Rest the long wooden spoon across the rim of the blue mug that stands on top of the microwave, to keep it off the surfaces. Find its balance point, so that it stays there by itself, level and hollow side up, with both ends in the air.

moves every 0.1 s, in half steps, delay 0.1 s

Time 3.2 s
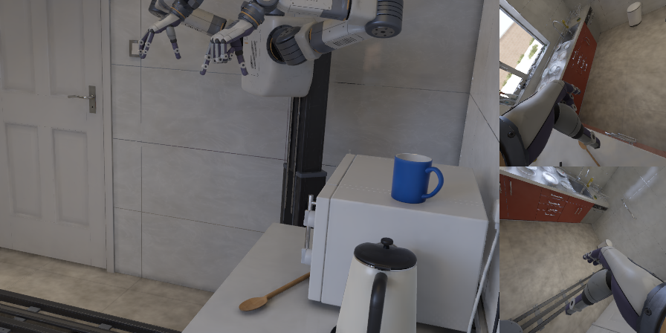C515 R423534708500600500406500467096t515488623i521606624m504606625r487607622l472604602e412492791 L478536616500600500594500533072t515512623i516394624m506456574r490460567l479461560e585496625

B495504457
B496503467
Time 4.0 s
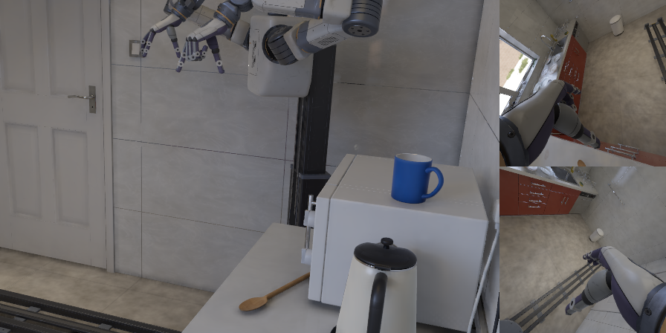C515 R422534722500600500402500480096t515488623i521606624m504606625r487607622l472604602e424492808 L463536624500600500598500520072t515512623i516394624m506456574r490460567l479461560e569496617

hold
hold
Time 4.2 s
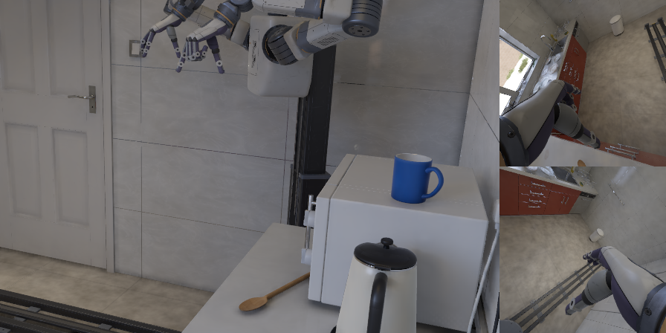C515 R422534722500600500402500480096t515488623i521606624m504606625r487607622l472604602e424492808 L463536624500600500598500520072t515512623i516394624m506456574r490460567l479461560e569496617

hold
L506516492500490500500
L512536481500480500500
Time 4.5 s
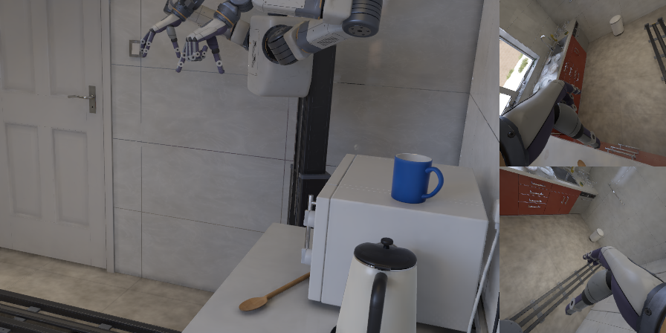C515 R422534722500600500402500480096t515488623i521606624m504606625r487607622l472604602e424492808 L463536624500600500598500520072t515512623i516394624m506456574r490460567l479461560e569496617

L520554471500470500500
L525562465500464500500
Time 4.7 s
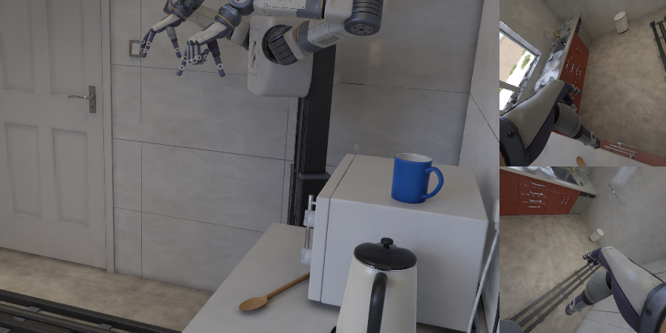C515 R422534722500600500402500480096t515488623i521606624m504606625r487607622l472604602e424492808 L464540622500600500596500526072t515512623i516394624m506456574r490460567l479461560e570494618

L528566461500460500500
L527568459500458500500
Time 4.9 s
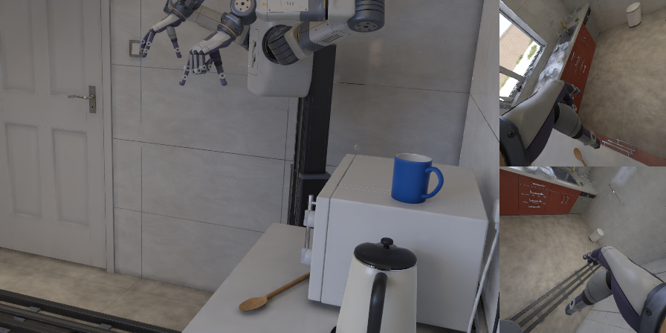C515 R422534722500600500402500480096t515488623i521606624m504606625r487607622l472604602e424492808 L467546618500600500592500538072t515512623i516394624m506456574r490460567l479461560e572492620

L527566457498458500500
L527566459498460500500
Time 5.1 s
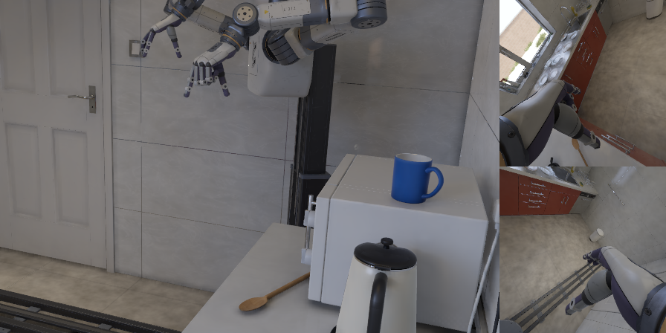C515 R422534722500600500402500480096t515488623i521606624m504606625r487607622l472604602e424492808 L470553614500600500586500552072t515512623i516394624m506456574r490460567l479461560e573490622

L529566456500460500500
L531566456500460500500
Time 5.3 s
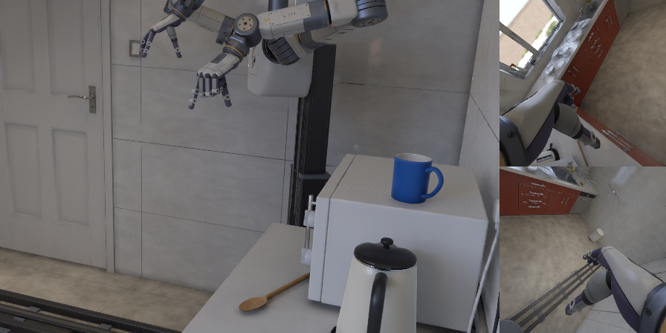C515 R422534722500600500402500480096t515488623i521606624m504606625r487607622l472604602e424492808 L473560610500600500577500563072t515512623i516394624m506456574r490460567l479461560e572490622

L530564454500460500500
L531564456500460500500
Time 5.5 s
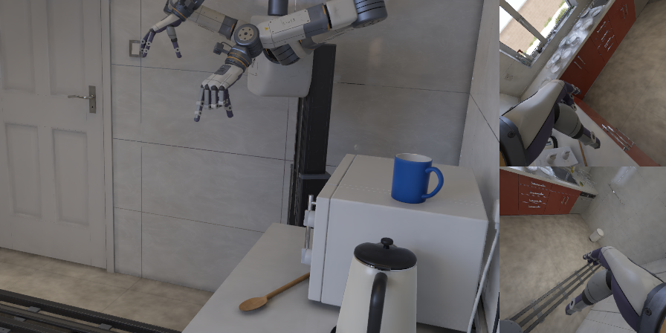C515 R422534722500600500402500480096t515488623i521606624m504606625r487607622l472604602e424492808 L476567605500600500568500574072t515512623i516394624m506456574r490460567l479461560e571491620

L531564456500458498500
L532566453498458499500
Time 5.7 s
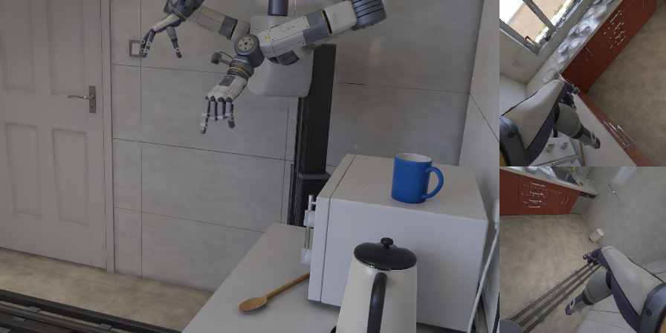C515 R422534722500600500402500480096t515488623i521606624m504606625r487607622l472604602e424492808 L479573601500600501557500582072t515512623i516394624m506456574r490460567l479461560e570492619

L532566453498460500500
L532566453500460500500
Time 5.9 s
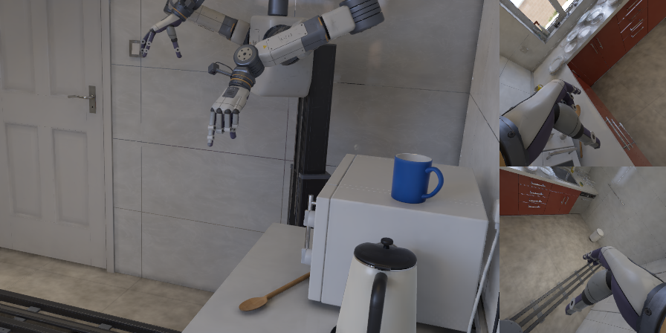C515 R422534722500600500402500480096t515488623i521606624m504606625r487607622l472604602e424492808 L482580596500600500543500590072t515512623i516394624m506456574r490460567l479461560e568495617

L532566453500460500500
L532566453500458500500
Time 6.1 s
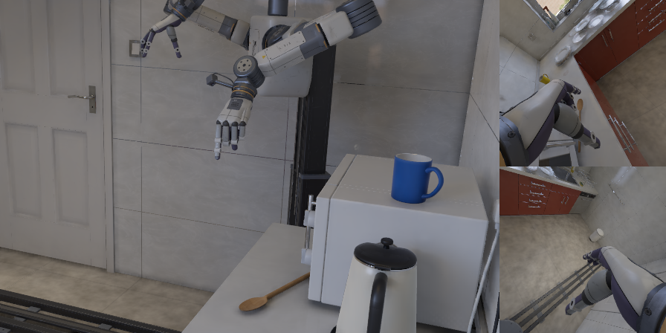C515 R422534722500600500402500480096t515488623i521606624m504606625r487607622l472604602e424492808 L486587591500600500530500595072t515512623i516394624m506456574r490460567l479461560e566497614

L533566455500458498500
L533568455500460498500
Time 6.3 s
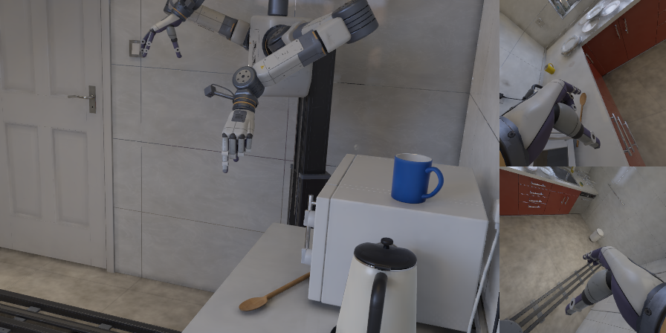C515 R422534722500600500402500480096t515488623i521606624m504606625r487607622l472604602e424492808 L489594586500600500516500599072t515512623i516394624m506456574r490460567l479461560e563500612

L533568455500460500500
L533568455498460500500
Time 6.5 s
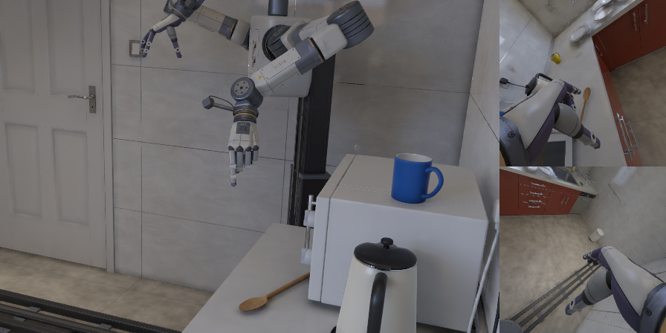C515 R422534722500600500402500480096t515488623i521606624m504606625r487607622l472604602e424492808 L492601582500600500501500600072t515512623i516394624m506456574r490460567l479461560e560503610

L533568457498460500500
L531570458500460500500
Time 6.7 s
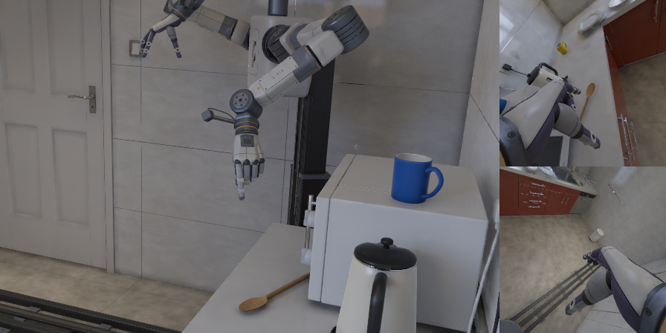C515 R422534722500600500402500480096t515488623i521606624m504606625r487607622l472604602e424492808 L496608577500600500487500599072t515512623i516394624m506456574r490460567l479461560e556507608

L531570458500458500500
L532572460500458498500
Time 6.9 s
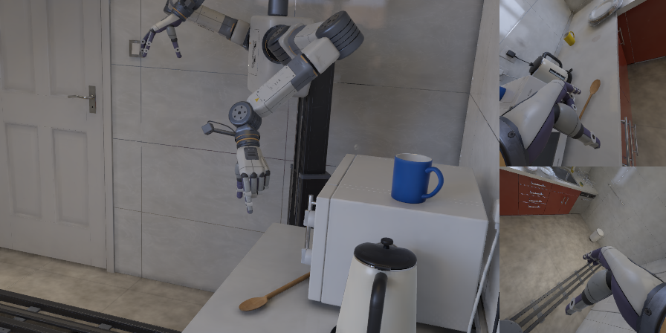C515 R422534722500600500402500480096t515488623i521606624m504606625r487607622l472604602e424492808 L499615572499600500473500596072t515512623i516394624m506456574r490460567l479461560e553511606

L532572460500460498500
L530574462500460500500
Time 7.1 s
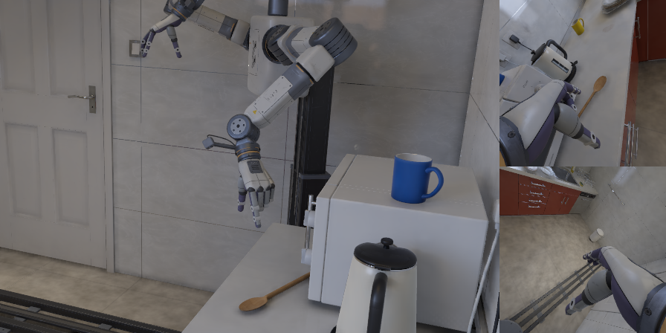C515 R422534722500600500402500480096t515488623i521606624m504606625r487607622l472604602e424492808 L502622568500600500459500591072t515512623i516394624m506456574r490460567l479461560e549515604

L531576464500460500500
L531578464500460500500
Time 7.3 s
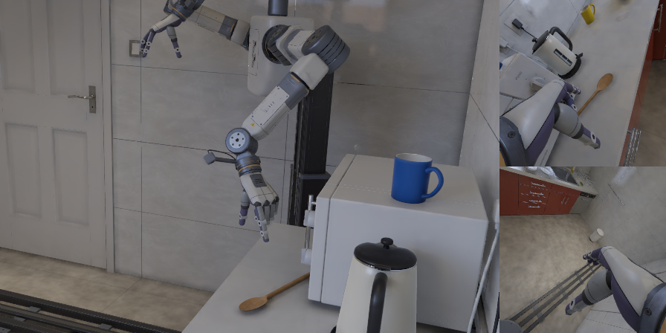C515 R422534722500600500402500480096t515488623i521606624m504606625r487607622l472604602e424492808 L505630564500600500446500584072t515512623i516394624m506456574r490460567l479461560e544520603

L531580464500464500500
L529580466500470498500
